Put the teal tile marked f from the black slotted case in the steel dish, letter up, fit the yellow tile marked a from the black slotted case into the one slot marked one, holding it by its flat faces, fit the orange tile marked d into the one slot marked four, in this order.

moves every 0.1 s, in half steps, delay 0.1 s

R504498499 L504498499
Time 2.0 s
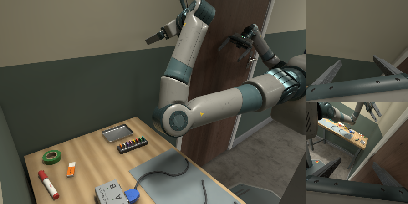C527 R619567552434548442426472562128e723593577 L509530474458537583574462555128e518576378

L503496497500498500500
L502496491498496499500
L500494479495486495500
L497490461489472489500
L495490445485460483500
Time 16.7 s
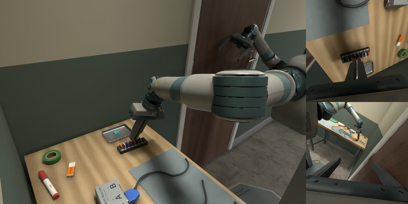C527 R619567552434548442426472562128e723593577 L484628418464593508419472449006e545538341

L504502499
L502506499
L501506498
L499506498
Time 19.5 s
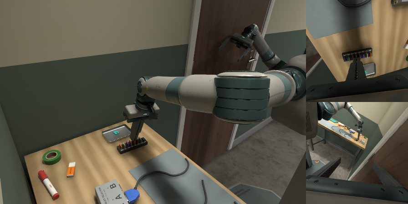C527 R619567552434548442426472562128e723593577 L484628419478596516416490447003e546538341

L504468501
L506466500
L522472511496500499500
L542480524490500501500
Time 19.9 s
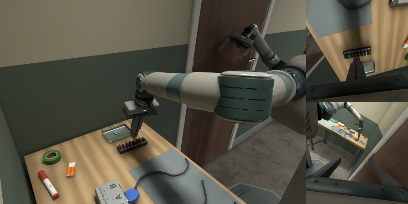C527 R619567552434548442426472562128e723593577 L485623419479596517416491447003e547537340

L555490532486500502500e478502519
L556496536486500502500
L543504527
L525514516
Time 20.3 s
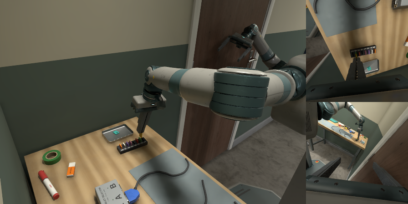C527 R619567552434548442426472562128e724593577 L493622424478597510416487448003e544537343

L512520505
L506522500
L504516501
hold
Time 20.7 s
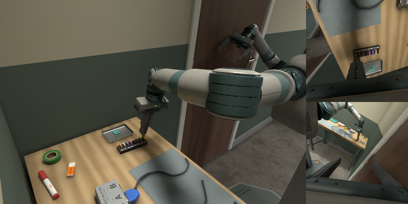C527 R619567552434548442426472562128e724593577 L494625425479597510416487447003e543538343

hold
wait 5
L501498498498502501500
L501498498499502502500
L501500496497502503500
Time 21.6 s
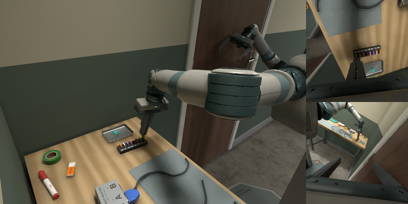C527 R619567552434548442426472562128e724593577 L494626425479597509416486448003e543538344

L501500498
L502502499
L501504502
L501508502
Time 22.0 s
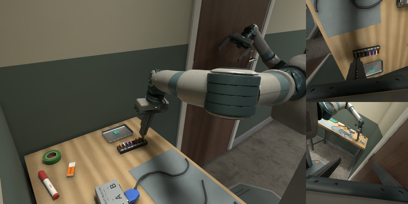C527 R619567552434548442426472562128e724593577 L494627425478597508416485449003e542538344

L501510498
L503510497
L503510497
L503508497
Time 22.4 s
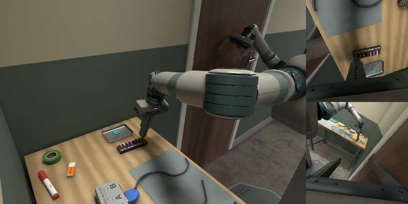C527 R619567552434548442426472562128e724593577 L494629425477597508416485449003e542538344

L502506499
hold
L502500499
hold
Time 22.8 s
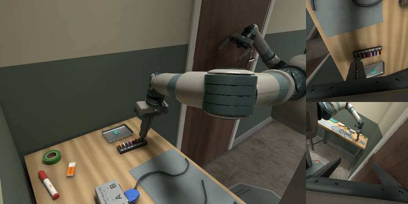C527 R619567552434548442426472562128e724593577 L494630425478597508416485449003e542538345

hold
L502498499500500500510
L502498499500500500505
L502492499
L504482499
L501464498502496499500
L498444494502488501500
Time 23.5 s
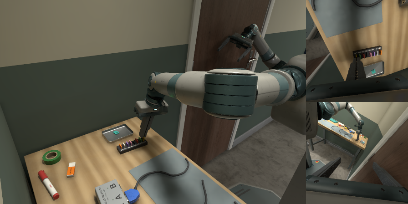C527 R619567552434548442426472562128e724593577 L494629425478597508416485449004e542538345

L486440487504468501500
L473454478507440502500e502498499
L458474468509414502500e491506507
L449488460511394503500e486510510
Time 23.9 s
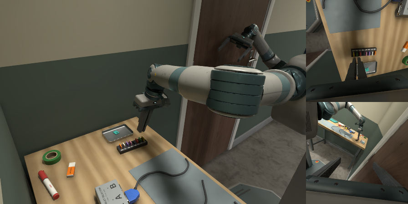C527 R619567552434548442426472562128e724593577 L490620422475597505432487428006e543537343

L444494457514384504500e482512516
L444496456514380504500e478512519
L444496456514380504525e475514522
L443496454512380505500e472516525
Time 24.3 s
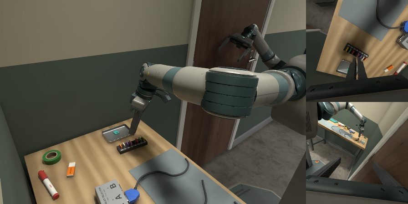C527 R619567552434548442426472562128e723593577 L481620415474596496489493401011e541538346

L449500458512388505500e472518525
L455504465509402504500e472520525
L468514474507426504500e477518521
L481528483505454503500
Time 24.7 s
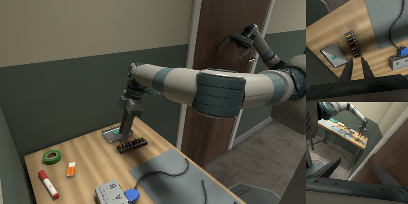C527 R619567552434548442426472562128e724593577 L473621410477596487544498410031e536541349

L493536490
L499534496
L501524498
hold
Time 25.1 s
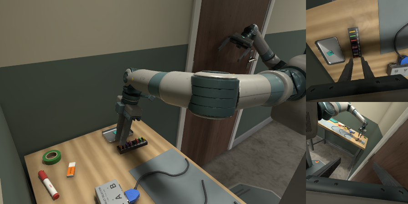C527 R619567552434548442426472562128e724593577 L472626408478596486553500415031e535542350

L502502499500500500500
hold
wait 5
L502504499
L502510499502502499500
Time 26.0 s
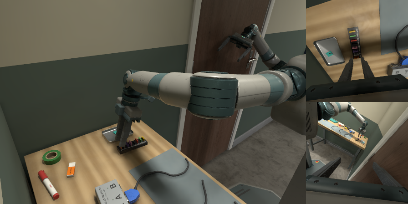C527 R619567552434548442426472562128e723593577 L471627408478596486553500415031e535542351

L502516499
L501518498
hold
L502506499
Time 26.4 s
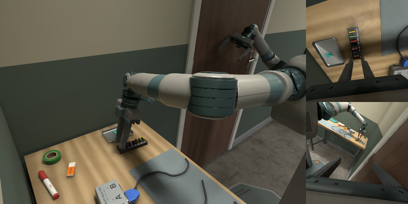C527 R619567552434548442426472562128e723593577 L471629408478597487552500415031e535543351

hold
hold
L502498499500500500481
hold
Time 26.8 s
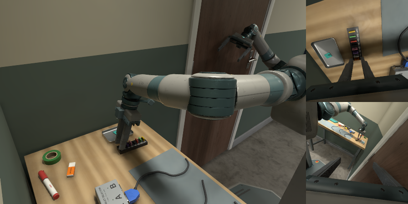C527 R619567552434548442426472562128e723593577 L471630408478597487552500415031e535543351

hold
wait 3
L504488499501500502490
L504480499
L504464499
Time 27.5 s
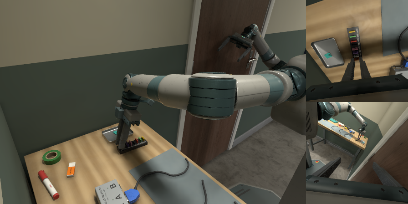C527 R619567552434548442426472562128e724593577 L471630408478597487552500415019e535543351

L504454499
L504456501
L509466504
L525478516
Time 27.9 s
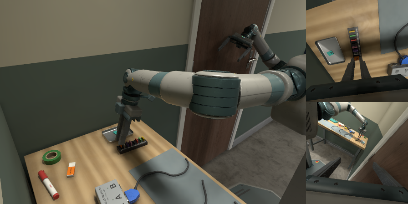C527 R619567552434548442426472562128e724593577 L472625408478597487552501415019e536541350

L545488527
L562494537
L567496539e495508504
L557498532
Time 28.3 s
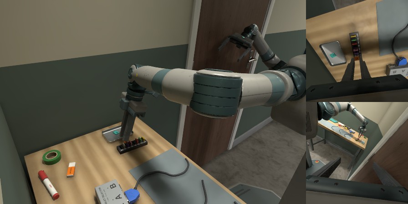C527 R619567552434548442426472562128e723593577 L477622412477596487552501415019e536541350

L539502522
L522512511
L512520505499500498500
L507522502
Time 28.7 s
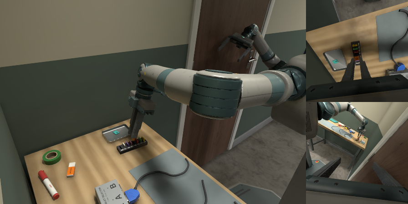C527 R619567552434548442426472562128e724593577 L484623416477597487552500415019e536542350

L502516501
L502510499
hold
hold
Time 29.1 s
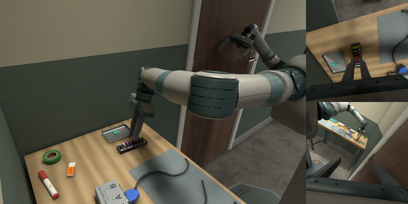C527 R619567552434548442426472562128e724593577 L484626416478597486552500415019e535542351

hold
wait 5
L502498499502498499500
L502500499
L502502499
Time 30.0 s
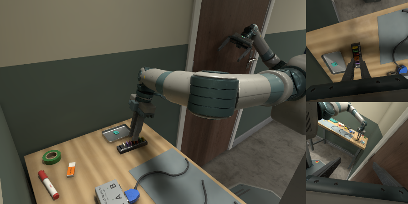C527 R619567552434548442426472562128e724593577 L484627416478597487553500415019e535542350

L502504499
L502504499
L502506499
L502508499
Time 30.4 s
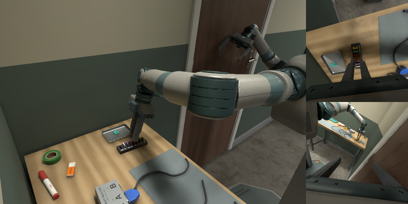C527 R619567552434548442426472562128e724593577 L484628416479597487553500415019e535542351

L502510499
L504512499
L504510499
L504506499
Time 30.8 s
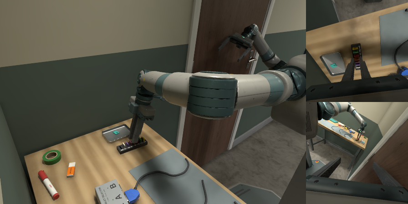C527 R619567552434548442426472562128e724593577 L484630416479597487553500415019e535542351

L502502499
L502500499
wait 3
L502498499500500500511
hold
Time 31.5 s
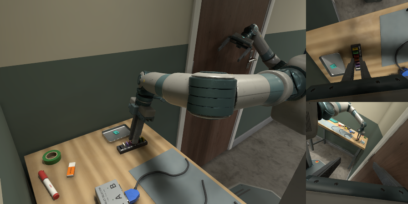C527 R619567552434548442426472562128e724593577 L484630416478597487553500415019e535543351

hold
hold
L502498499
L502490499
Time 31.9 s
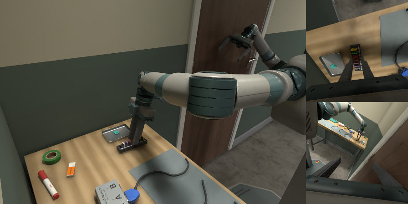C527 R619567552434548442426472562128e724593577 L484630416478597487553500415030e535543351

L502478499
L501454498
L503432497
L510412499
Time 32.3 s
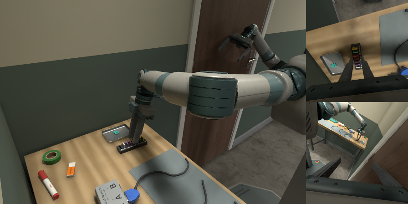C527 R619567552434548442426472562128e724593577 L484627416479597487553500415030e536541350

L521404500500500500530
L539404499e517490485
L558410498
L570418499
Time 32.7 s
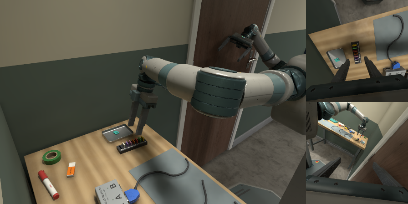C527 R619567552434548442426472562128e724593577 L486614416478597487553501415060e538540349

L573430500
L560448500
L541466499
hold
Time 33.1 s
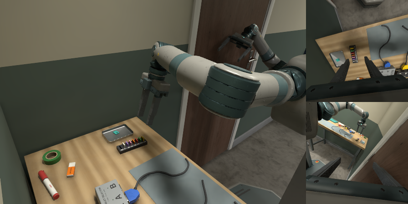C527 R619567552434548442426472562128e723593577 L497602416478597487553501415060e541537345

L510492499
hold
hold
hold
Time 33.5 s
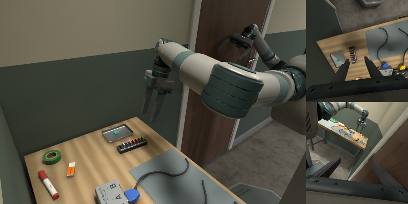C527 R619567552434548442426472562128e723593577 L499601416478597487553500415060e542536345

hold
hold
hold
hold
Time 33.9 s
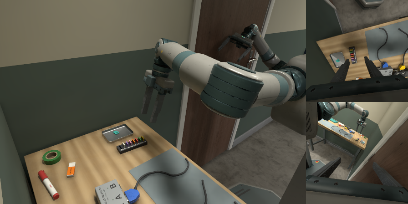C527 R619567552434548442426472562128e723593577 L499601416479597487553500415060e542536345

hold
hold
hold
hold
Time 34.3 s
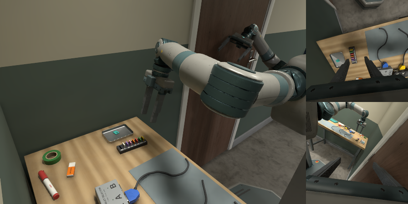C527 R619567552434548442426472562128e723593577 L499601416479597487553500415060e542536345

done
